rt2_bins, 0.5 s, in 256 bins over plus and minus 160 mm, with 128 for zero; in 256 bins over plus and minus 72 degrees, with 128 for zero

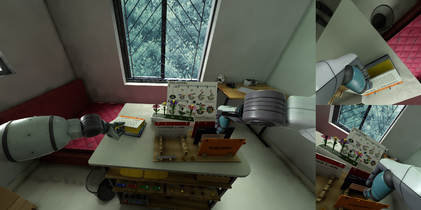R 618 -299 203, 10 -2 -99, 96 -26 10, 3, tips 21 41 153, 24 74 155, 9 54 93. L 777 236 77, 92 -31 -22, 27 13 95, 0, tips 22 -49 153, 25 -67 155, 9 -55 78. Base. Head 0 32. Camera 242 0 573, 85 0 -53, 0 -100 0

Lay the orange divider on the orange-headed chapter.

0 113 105 115 128 127 126 250 128 128 128 128 128 128 128 128 128 128 128 128 128 128 128 255 128 128 128 128 128 128 128 128 128 128 128 128 128 128
